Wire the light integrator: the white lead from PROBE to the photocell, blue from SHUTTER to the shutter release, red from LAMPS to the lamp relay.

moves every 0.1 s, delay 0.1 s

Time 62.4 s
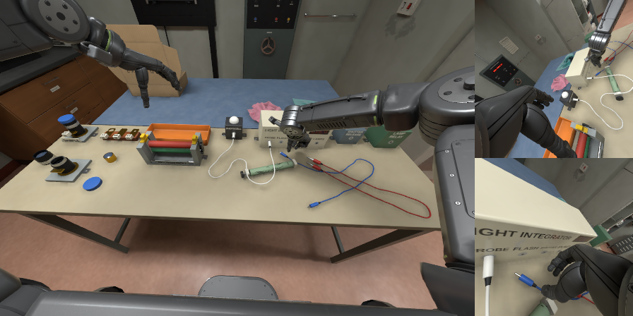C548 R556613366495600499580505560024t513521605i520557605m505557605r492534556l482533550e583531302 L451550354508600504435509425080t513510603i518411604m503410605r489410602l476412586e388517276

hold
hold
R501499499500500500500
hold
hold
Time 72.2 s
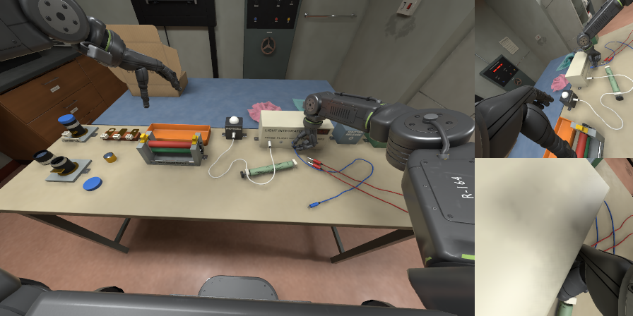C548 R564618374443582502580557482016t509524605i520552606m509553607r491535548l481535543e584548305 L451550354508600504435509425080t513510603i518411604m503410605r489410602l476412586e388517275

Rt503499500m498502499l501498505
Rt502501500m498500500r500500502
Rm498499500r500500502l500500502
R501498497l500500501
R506491490r500500502l500500502
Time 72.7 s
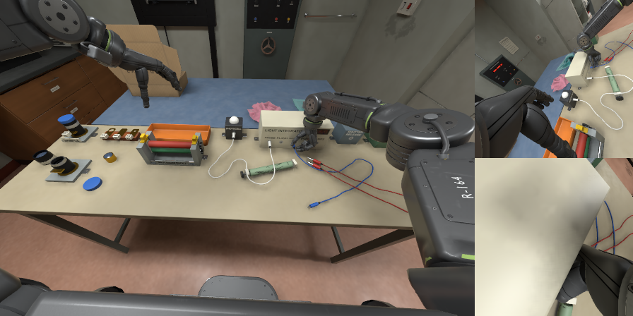C548 R564618374443582502580557482021t512522605i520556605m506556606r491534553l482533548e584548304 L451550354508600504435509425080t513510603i518411604m503410605r489410602l476412586e388517275

R512484480500498500500l500500501
R516480466501490500500r500500502l501500501
R516480457501481500500e541475471
R513485456502472500500
R509490461502466500500
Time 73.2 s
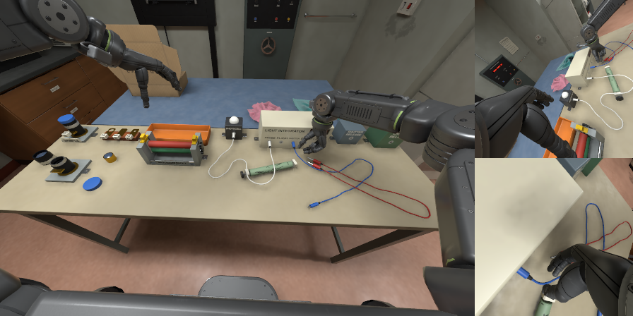C548 R568613364443582497582557492021t512522605i520556605m506556606r491534555l482533550e595543298 L451550354508600504435509425080t513510603i518411604m503410605r489410602l476412586e388517275

R505494468502463500500
R504495472502462499500
R503496474502462498500
R502496474504462496500t501499500i500501500m500501499
R501496474506463494500e515494483
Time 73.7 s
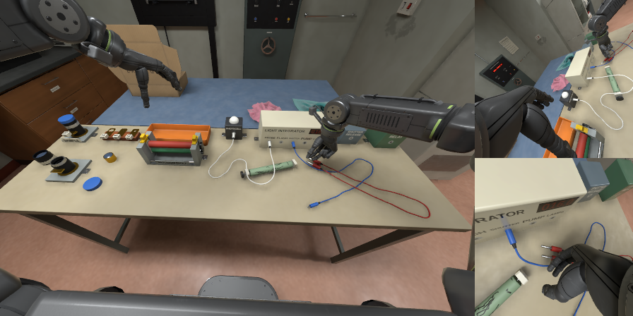C548 R570610351452583473576555534021t512522605i520556605m506556606r491534555l482533550e605539289 L451550354508600504435509425080t513510603i518411604m503410605r489410602l476412586e388517276

R500497473508464493500m500501500e515493482
R500497474510464492500e516494480
R500498473512465493500e518498477
R500498474513465493500e520499473
R500498473514465495500
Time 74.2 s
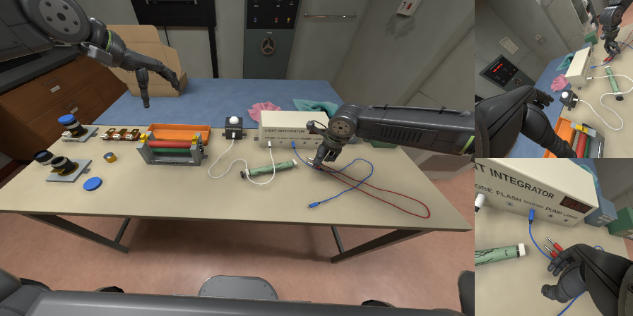C548 R571610341477591466554541573023t513521605i520557605m506557605r491534555l482533550e612537281 L451550354508600504435509425080t513510603i518411604m503410605r489410602l476412586e388517276

R500499473514465496500
R500499473515465498500e526517460
R500500473515465499500e525522458
R501500472515466501500e525525451
R501501471516467502500e522528448
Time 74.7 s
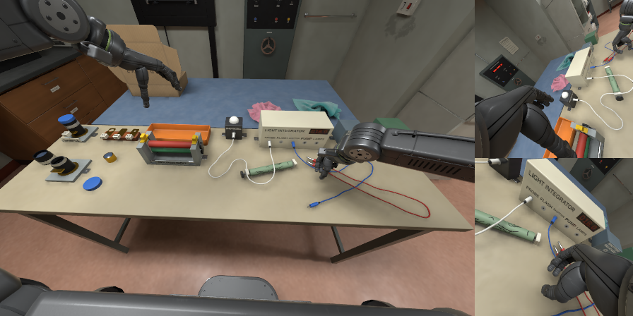C548 R572610331495598479514522597023t513521605i520557605m506557605r491534555l482533550e621541267 L451550354508600504435509425080t513510603i518411604m503410605r489410602l476412586e388517276

R502502469516468503500
R502504465515471504500
R501506463514476504500
R499511465509483504500
R497514471
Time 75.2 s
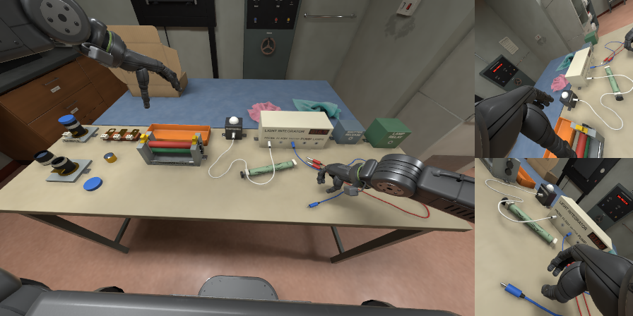C548 R572612320496600497474501597023t513521605i520557605m506557605r491534555l482533550e628551245 L451551354508600504435509425080t513510603i518411604m503410605r489410602l476412586e387517276

R497512482502496501500
R497508491
hold
R499501498
hold
